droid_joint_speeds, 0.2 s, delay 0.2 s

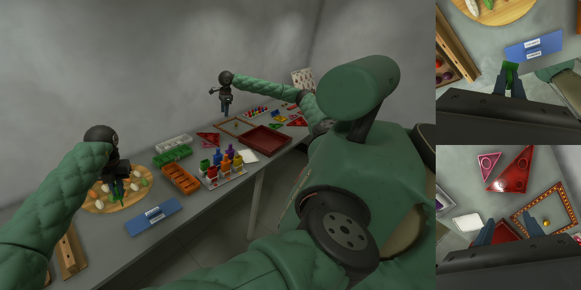R joints 72 77 -60 110 91 -103 -11, 662 -539 1001, 0 0 -100, 68 -73 0, 60. L joints 98 54 -91 114 -84 93 5, 707 243 993, 0 1 -100, -81 -58 0, 11. Torso joints 577. Base. Camera 180 552 1515, 36 -76 -54, -90 -44 2

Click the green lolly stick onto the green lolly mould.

[0.01, 0.00, 0.01, 0.00, 0.01, -0.01, 0.00, 0.46, 0.01, -0.41, 0.00, 0.10, 0.00, -0.06, -0.27, 0.94, -0.008, 0.000, 0.000, 0.00]
